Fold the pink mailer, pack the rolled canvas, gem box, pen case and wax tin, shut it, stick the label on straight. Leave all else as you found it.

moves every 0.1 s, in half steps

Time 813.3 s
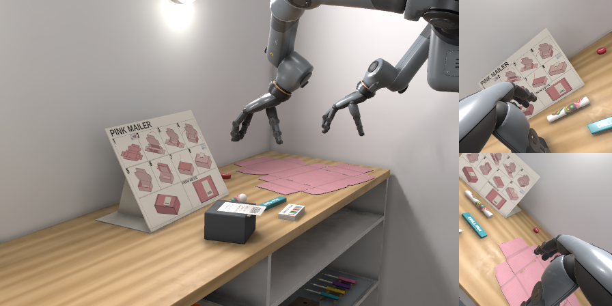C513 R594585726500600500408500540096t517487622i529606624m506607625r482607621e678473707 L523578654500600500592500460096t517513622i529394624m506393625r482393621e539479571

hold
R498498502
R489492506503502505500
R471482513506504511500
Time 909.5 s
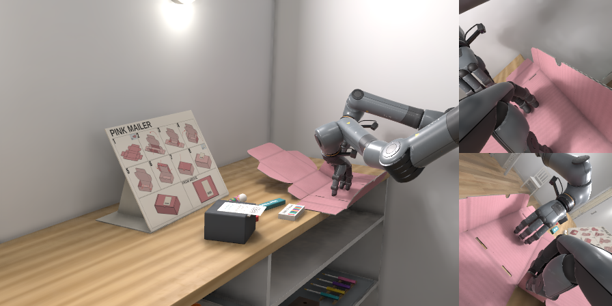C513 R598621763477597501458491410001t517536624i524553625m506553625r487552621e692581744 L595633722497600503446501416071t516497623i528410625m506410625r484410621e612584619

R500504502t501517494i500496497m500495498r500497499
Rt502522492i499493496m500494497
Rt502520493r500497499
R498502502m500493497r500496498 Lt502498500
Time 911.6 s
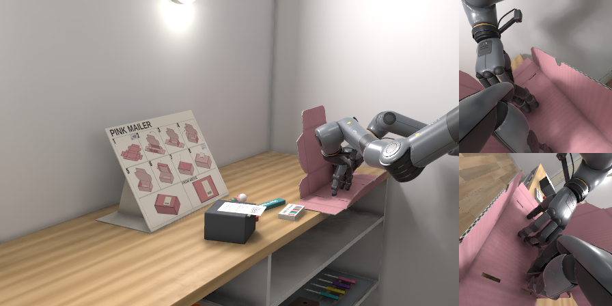C513 R605629752471593521425492434000t515538624i524552624m506553625r487554622e717600731 L595633722496600503445501416070t517496624i527411625m506410625r484410621e612584619

R499528504498504500500
R501528506
R499526508
R499522508
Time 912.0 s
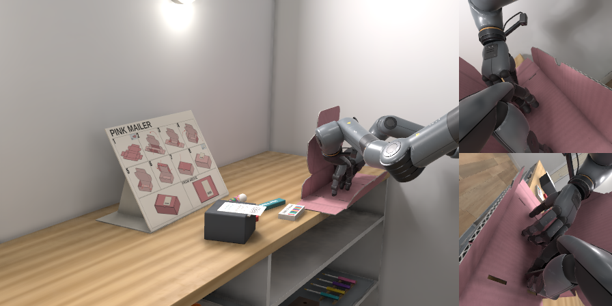C513 R605632751471593522424491436000t516539623i524553624m506553625r487553621e718600730 L595633722496600503446501416070t516496624i527410625m506410625r484410621e612584619

R499524508t506518493r500494497
hold
Rt503519493i499493497r500497499
Lt503498501
R499522508
L498496498
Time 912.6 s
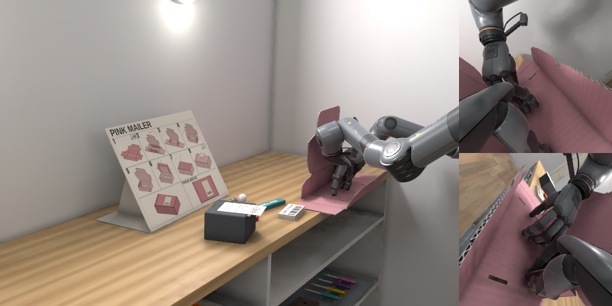C513 R605633751471593522424491436000t516539623i524553624m506553625r487554622e718600730 L595633722496600503446501416070t516496624i527410625m506410625r484410621e612584619

L497452491501498496500
L491416470507488493500t500500499
L485418434517472487500t498502499
L485440404521464484500i500499500
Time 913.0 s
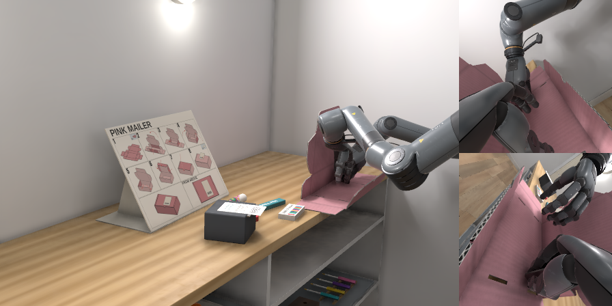C513 R605633751471593522424491436000t516539623i524553624m506553625r487554622e718600730 L594617711502599511458511410069t518495624i527411625m506410625r484410621e610586607

L489460392523462488500
L500480388519468495500
L512502386513476506500
L519516385512480514500
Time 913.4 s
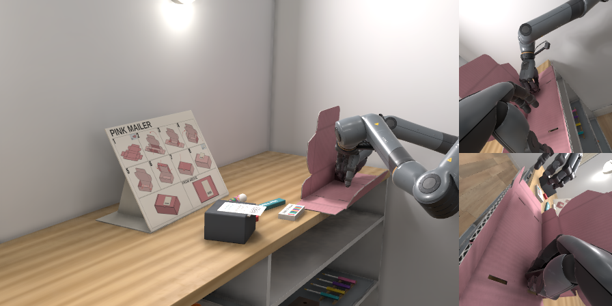C513 R605633751471593522424491436000t516539623i524553624m506553625r487554622e718600730 L595613686497597525478524405070t517496623i528410625m506410625r484410621e621594577

L523522384511482516500e602506372
L523524382509482518500e615494379
L523524382509482518500e624478386
L518518412508486514500
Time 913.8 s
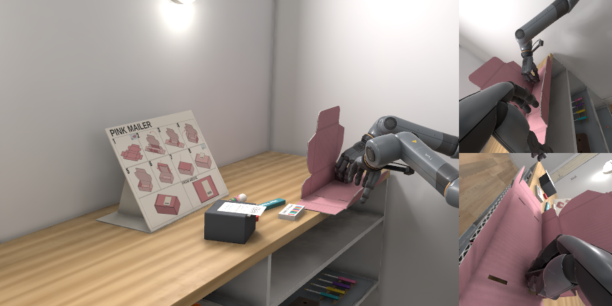C513 R605633751471593522424491436000t516539623i524553624m506553625r487554622e718601730 L599617664482593531487529405070t517496623i528410625m506410625r484410621e646592551

L507510461
hold
L493504505498500500500
hold
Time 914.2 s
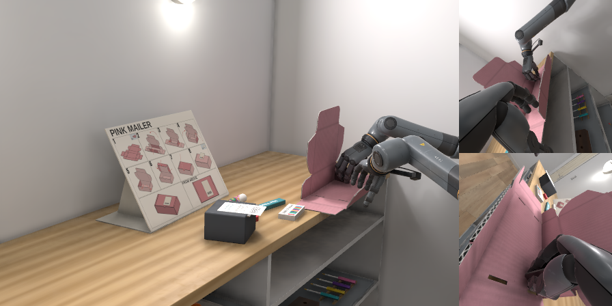C513 R605633751471593522424491436000t516539623i524553624m506553625r487554622e718601730 L600618658478592532489530405070t517496623i528410625m506410625r484410621e652590546

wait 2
L495504505
hold
L495504505
hold
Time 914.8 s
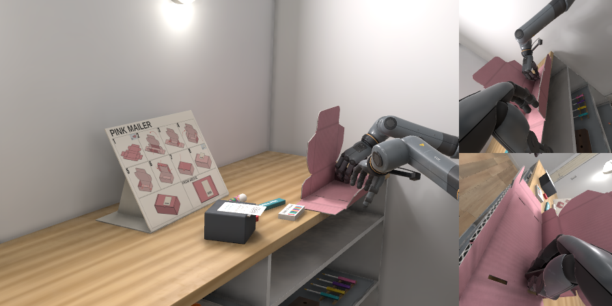C513 R605633751471593522424491436000t516539623i524553624m506553625r487554622e718601730 L600618658478592532489530405070t517496623i528410625m506410625r484410621e652590546

hold
L497502504
Lt516491502i501491498m500496501
Lt542470496i503476493m500484500r499490499
Lt555444479i504459482m500461494r498475496
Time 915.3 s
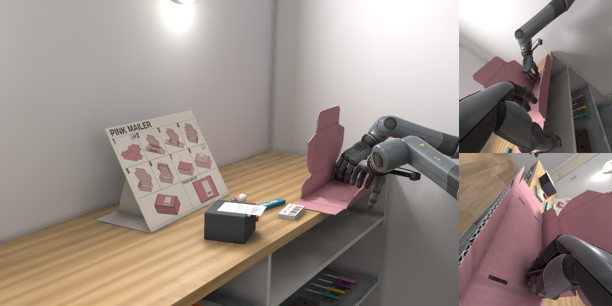C513 R605633751471593522424491436000t516539623i524553624m506553625r487554622e718601730 L600618658478592532489530405067t545481624i529394621m506400625r483405621e652590546

Lt540427461i505459476m500452485r496455483
Lt500425454m500461482r496461482
Lm500479486r498477486
Lt485478486i501495495m500490491r499490491
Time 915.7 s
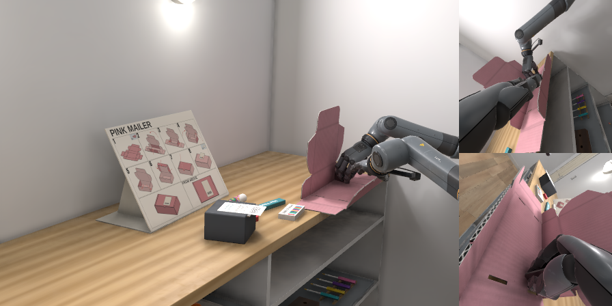C513 R605633751471593522424491436000t516539623i524553624m506553625r487554622e718601730 L600618658478592532489530405027t564400576i533360599m506354608r479362603e652590546

Lt494498501i500502502m500502502r500497496
Lt497508510i498512511m500549520r502523514
Lt489515516i498520516m500597500r507577513
Lt479519515i497522516m500597460r509600475
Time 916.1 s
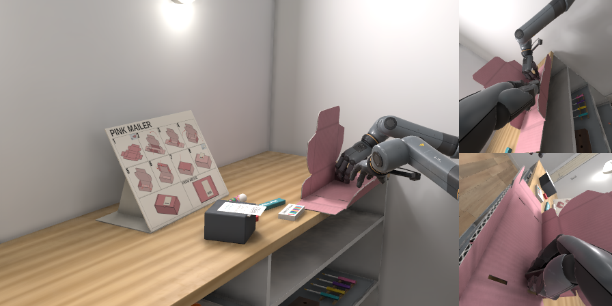C513 R605633751471593522424491436000t516539623i524553624m506553625r487554622e718601730 L600618658478592532489530405000t555409588i531374611m506425621r484410620e652590546

Lt479514509m500560443r506575447
Lt485509505i499508505r502530445
Lt494506503i499508504m500502486
Lt497504502m500500493
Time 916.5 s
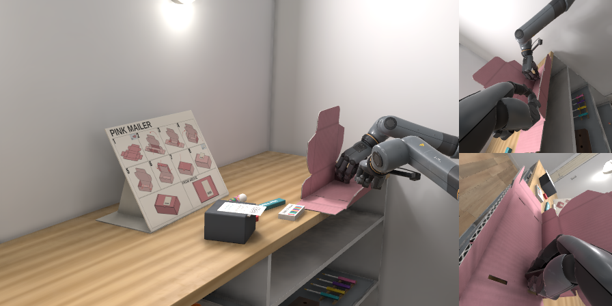C513 R605633751471593522424491436000t516539623i524553624m506553625r487554622e718601730 L600618658478592532489530405000t537421595i530387620m506461569r487463560e652590546

L499508508t498502500m500499495
L506536523t498501501
L511568541t499500499
L495582542498502500500
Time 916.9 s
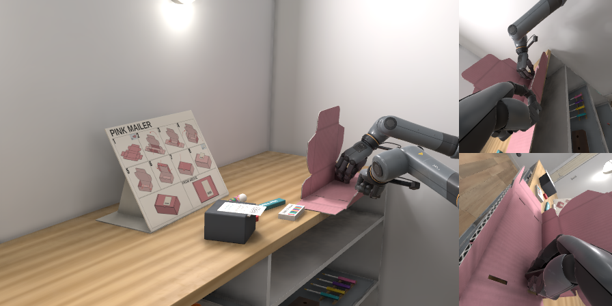C513 R605633751471593522424491436000t516539623i524553624m506553625r487554622e718601730 L602625662479592532489530405000t535423595i530390621m506460565r487463559e653594549

L474576532
L456540520497506491500
L447504513497510485500e431488520
L444482516495512483500e426486527
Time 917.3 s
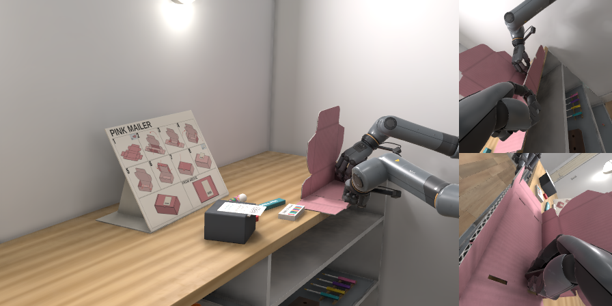C513 R605633751471593522424491436000t516539623i524553624m506553625r487554622e718600730 L593634667487594531485529405000t535423594i529390621m506460565r487463559e643595555

L450478528495512481500
L457478537495512481500
L464480544495514483500i500499499
L475484550495514485500
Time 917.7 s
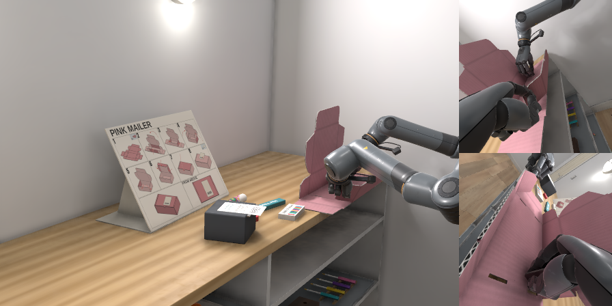C513 R605633752471593522423491436000t516539623i524553624m506553625r487553622e718600730 L586630673501596528480528406000t535423594i529392621m506460565r487463559e628592565

L482486554496512489500
L492488554497512495500
L502492555498514500500
L511498553498516502500
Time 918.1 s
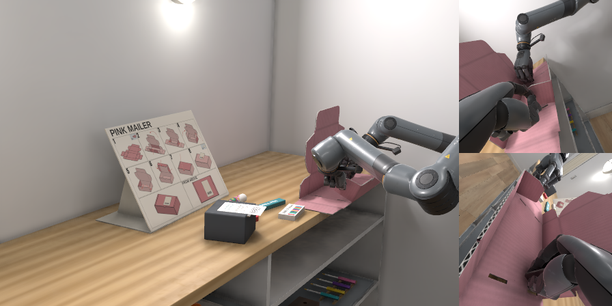C513 R605633752471593522423491436000t516539623i524553624m506553625r487553622e718600730 L585627686508596525470527408000t535423594i529392621m506460565r487463559e619591577

L517504550498516502500
L525508543498516500500i500498499
L528512536498516500500
L534516524498516502500i500498500
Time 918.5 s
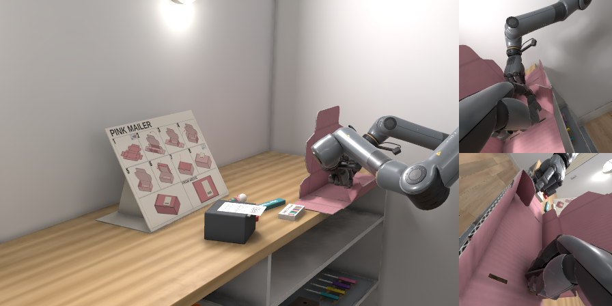C513 R605633752471593522423491436000t516539623i524553624m506553625r487553622e718600730 L591628694511597523459525412000t535423594i529391620m506460565r487463559e616591585

L534518516498516502500i500497500
L521512510i500499500
L500504502498500500500i500499500
L470492488500488498500i500499500
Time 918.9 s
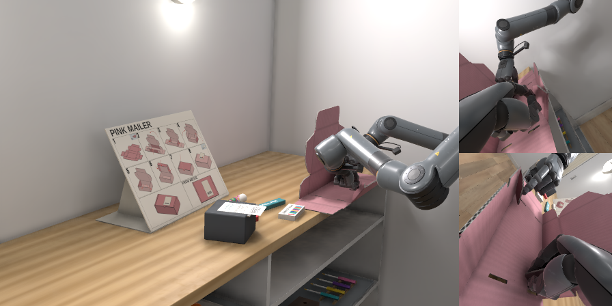C513 R605633752471593522423491436000t516539623i524553624m506553625r487554622e718600730 L594629694511597521455524414000t535423594i530388620m506460565r487463559e616591587

L450478475502478498500
L470448462502480498500i500499499
L496424457502484498500i500502500
L483438458502484498500
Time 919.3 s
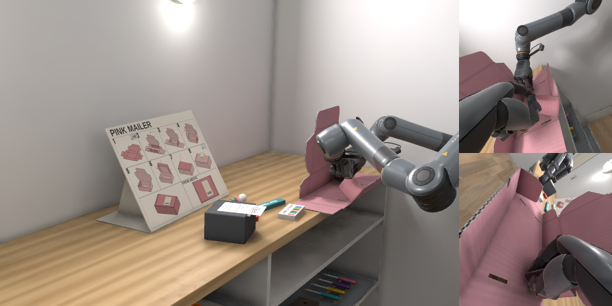C513 R605633752471593522423491436000t516539623i524553624m506553625r487554622e718600730 L589619687509596525467526409000t535423594i530388620m506460565r487463559e617590577

L452470463502482498500
L419500465502478498500
L398520469502476498500i500501500
L392530477504476499500
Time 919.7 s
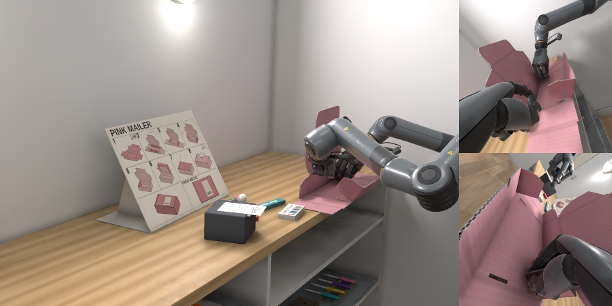C513 R605633752471593522423491436000t516539623i524553624m506553625r487554622e718600730 L571617678505596529484529406000t535423594i530390620m506460565r487463559e617588573

L396534489506476499500
L405546518506484499500
L419558544508492499500
L434560561508494501500
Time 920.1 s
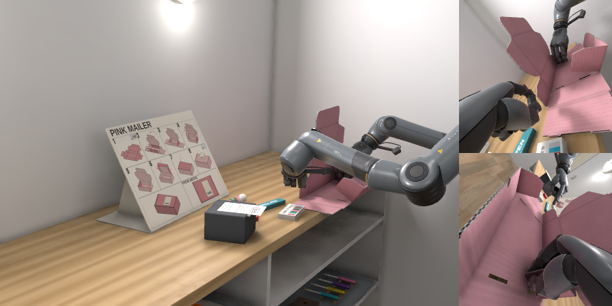C513 R605633752471593522423491436000t516539623i524553624m506553625r487554622e718600730 L554626681503594534494534406000t535423594i529390620m506460565r487463559e613588583

L450554562506496501500
L473532540504498501500
L491514517
hold
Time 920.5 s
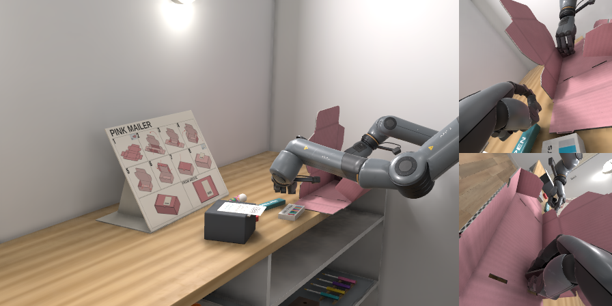C513 R605633752471593522423491436000t516539623i524553624m506553625r487554622e718600730 L547633689502593537496537407000t535423594i529390620m506460565r487463559e610587594

hold
hold
hold
L516506523
L536508537
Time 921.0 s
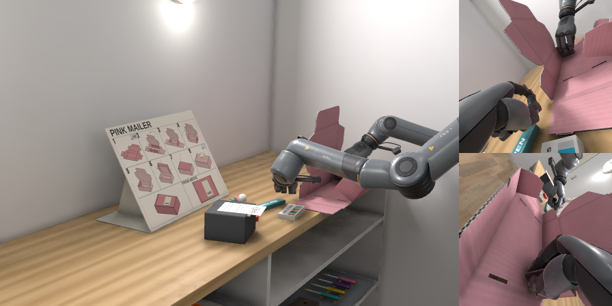C513 R605633752471593522423491436000t516539623i524553624m506553625r487553622e718600730 L549633690502593537496537407000t535423594i529390620m506460565r487463559e611588594

L540506515
L533504484498498500500
L536506472498496500500
L543504477496494499500
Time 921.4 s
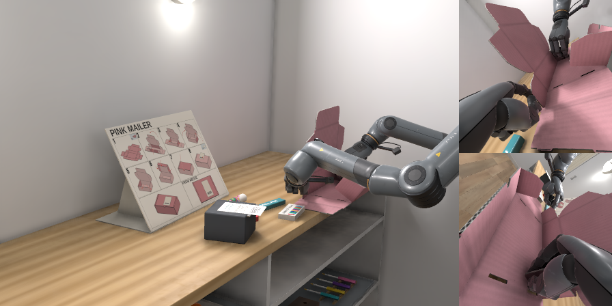C513 R605633752471593522424491436000t516539623i524553624m506553625r487554622e718600730 L557633690501593537497537407000t535423594i530390620m506460565r487463559e616592587

L549502486494492499500i500501501
L551502497494492501500
L552502507496494501500
L550502517496494499500
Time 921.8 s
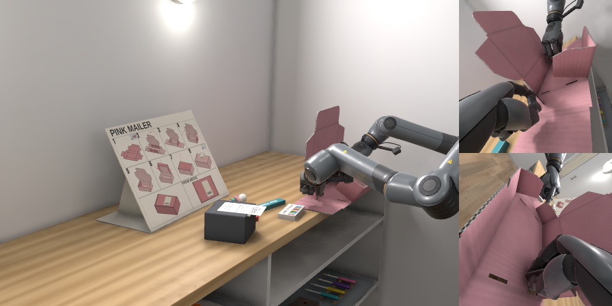C513 R605633752471593522424491436000t516539623i524553624m506553625r487554622e718600730 L567633687499594533502533406000t535423594i529390621m506460565r487463559e623595579

L546502529496494497500
L540502536494492499500i500499500
L535502545494494499500
L529504552494494499500
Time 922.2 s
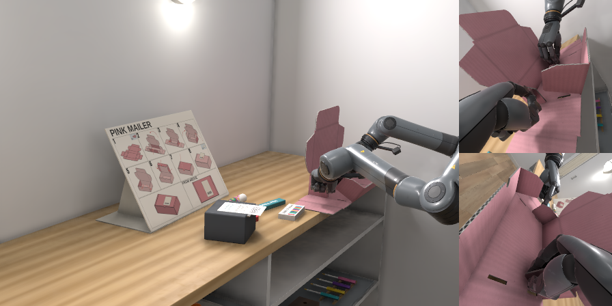C513 R605633752471593522423491436000t516539623i524553624m506553625r487553621e718600730 L577632692497595530509530405000t535423594i529395623m506460565r487463559e627599581

L518502556494494499500i500497499
R502522502 L511502563494496499500
L501502563494496499500i501488496
L487500550494494501500i501491497
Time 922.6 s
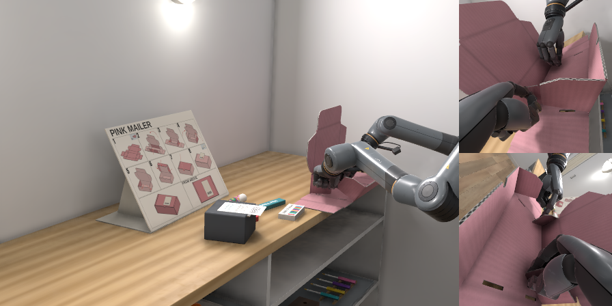C513 R605633753471593522423491437000t516539623i524555624m506552625r487550620e718600730 L580632704497596527514527405000t535423594i529395623m506460565r487463559e627600591

R500522498 L487500526i501492497
L493500503500500500500i501492496
L502504466504506501500i501493496
R501522496 L507500440506510501500
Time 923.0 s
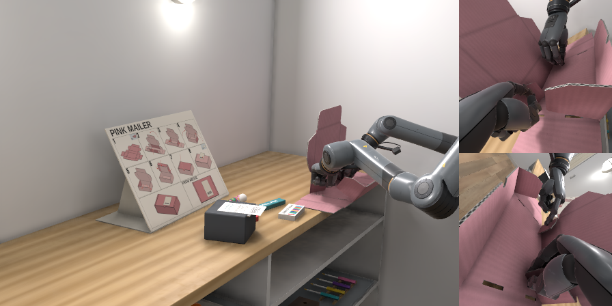C513 R605633753471593522423491437000t516539623i524555624m506552625r487551620e718600730 L579632704496596527514527405000t535423594i530386619m506460565r487463559e626600591

L497460461506506499500i500496498
L489424502504500499500i500503502
L496448536502498500500i499505503
R502522500 L508498546i499506503
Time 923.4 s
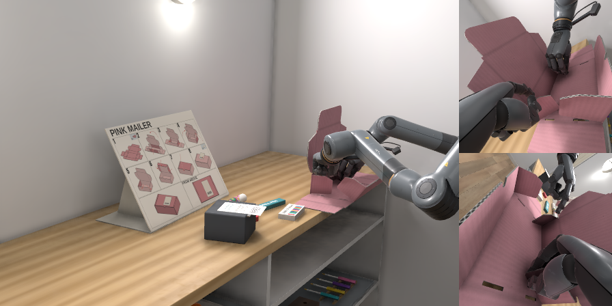C513 R605633752471593522423491437000t516539623i524555624m506552625r487550620e718600730 L578622701496595530512530405000t535423594i530385618m506460565r487463559e624598588

L505538519
L497552481
L490538454
L488516443i500505502
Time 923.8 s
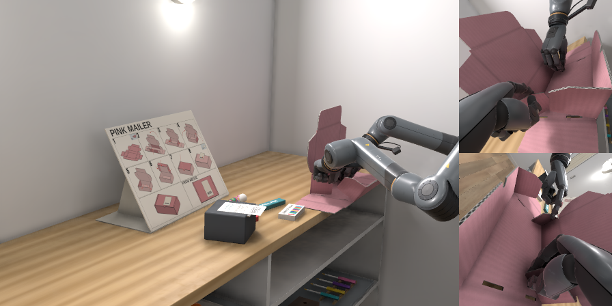C513 R605633752471593522423491437000t516539623i524555624m506552625r487551620e718600730 L579628701496595531512531406000t535423594i531379615m506460565r487463559e626599586

L492480452i499509504
L497450461i499511505
L496444444i499510505
L494454420500500498500i499505502e512484435
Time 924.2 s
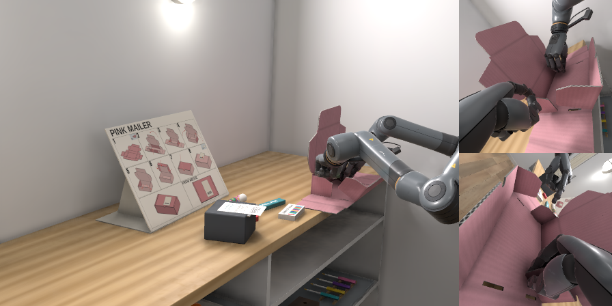C513 R605633752471593522423491437000t516540623i524555624m506552625r487551621e718600730 L579621692496595531512531406000t535423594i530388619m506460565r487463559e626597577

L489464403i500502501e520480422
L487472402e520476424
L491484439i500499500
hold
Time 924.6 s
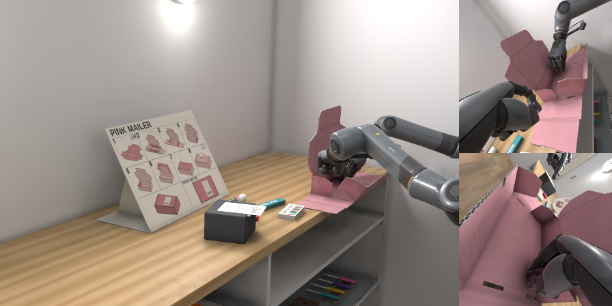C513 R605633752471593522423491437000t516540623i524555624m506552625r487551621e718600730 L577613671496595531512531406000t535423594i529391621m506460565r487463559e630593562

L495502503
hold
Lt497501500i500503502r500500504
L498502502t496510511i499508503
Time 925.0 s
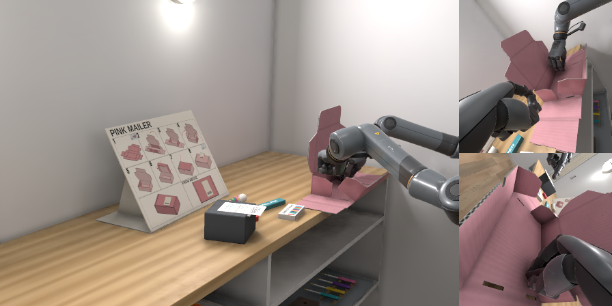C513 R605633752471593522423491437000t516540623i524555624m506552625r487551621e718600730 L577613671496595531512531406000t535423594i529391621m506460565r487463560e630593563

Lt496512514r500500504
Lt495513513i499506502r500500504
Lt494514512i500505501r500500504
Lt495515511r500500504
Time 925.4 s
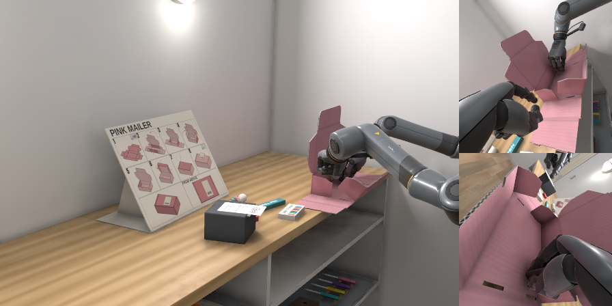C513 R605633752471593522423491437000t516540623i524555624m506552625r487551621e718600730 L577613671496595531512531406000t529437609i529399624m506460565r487463566e630593562

Lt497516510r500499504
Lt499517509i500503500r500499504
Lt499518507i500502500r500499504
Lt499519506r500499505
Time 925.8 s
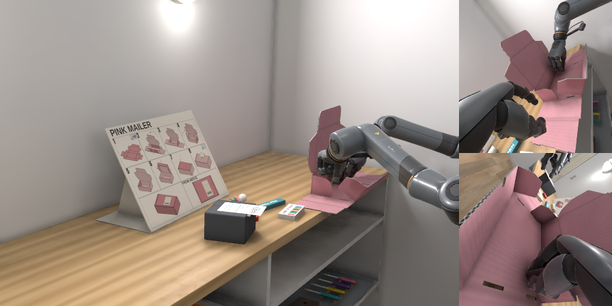C513 R605633752471593522423491437000t516540623i524555624m506552625r487551621e718600730 L577613671496595531512531406009t526457621i528404625m506460565r487462571e630593562

Lt498519505r500499505
Lt498520503r500499505
Lt497520502r500498505
Lt497520500r500498505
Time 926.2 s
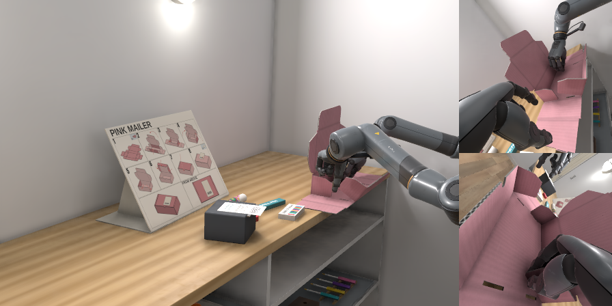C513 R605633752471593522423491437000t516540623i524555624m506552625r487551621e718600730 L577613671496595531512531406032t523480626i528404625m506460565r487461577e630593562

Lt498520499r500499504e512514512
Lt498520497r500500503e522528526
Lt498520496r500500503e523530529
Lt498520495
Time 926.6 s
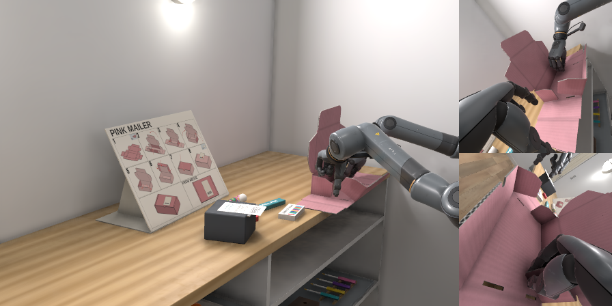C513 R605633752471593522423491437000t516540623i524555624m506552625r487551621e718600730 L577613671496595531512531406056t520504624i528404625m506460565r487460581e634597567

Lt498516495r500500503
Lt498513495
Lt499509496r500500502
Lr500500502
